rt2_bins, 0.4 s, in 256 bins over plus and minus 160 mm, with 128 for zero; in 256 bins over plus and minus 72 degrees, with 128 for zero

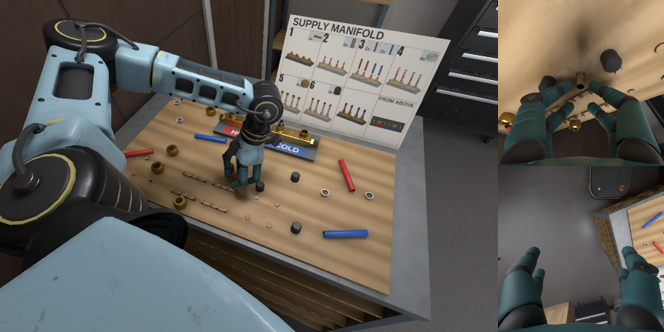R 447 -320 360, 0 0 -100, 0 100 0, 112, tips 19 -66 131, 19 66 131, -19 66 131, -19 -66 131. L 339 316 49, -30 10 -95, -31 -95 0, 21, tips 19 18 131, 19 -19 131, -19 -18 131, -19 18 131. Base. Head 44 53. Camera 107 52 561, 43 42 -80, 69 -72 0

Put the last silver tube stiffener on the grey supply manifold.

0 128 128 128 128 128 128 0 128 128 128 128 128 128 128 128 128 128 128 128 128 128 127 128 128 128 212 128 127 128 128 130 128 128 130 128 128 127 129 128 128 128 128 128
